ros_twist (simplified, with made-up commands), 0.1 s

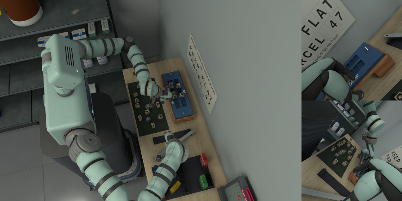R 398 -235 178, 0 0 -100, 9 100 0, 60, tips 13 -11 103, 13 88 104, 5 36 63. L 463 19 96, 0 0 -100, -100 1 0, 16, tips 13 -19 104, 13 -60 106, 5 -37 62. Base. Camera 276 -570 1321, 7 45 -89, 97 -24 -4

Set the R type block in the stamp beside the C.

right_twist: {linear: {x: -0.002, y: -0.003, z: 0.000}, angular: {x: 0.00, y: 0.00, z: 0.00}}
right_gripper: {position: 0.060}
right_thumb: {thumb_x: 0.000, thumb_y: 0.000, thumb_z: 0.000}
right_index: {index_x: 0.000, index_y: 0.000, index_z: 0.000}
right_middle: {middle_x: 0.000, middle_y: 0.000, middle_z: 0.000}
left_twist: {linear: {x: -0.118, y: -0.102, z: -0.105}, angular: {x: 0.00, y: 0.00, z: 0.00}}
left_gripper: {position: 0.016}
left_thumb: {thumb_x: 0.000, thumb_y: 0.000, thumb_z: 0.000}
left_index: {index_x: 0.000, index_y: 0.000, index_z: 0.000}
left_middle: {middle_x: 0.000, middle_y: 0.000, middle_z: 0.000}
cmd_vel: {linear: {x: 0.000, y: 0.000}, angular: {z: 0.00}}
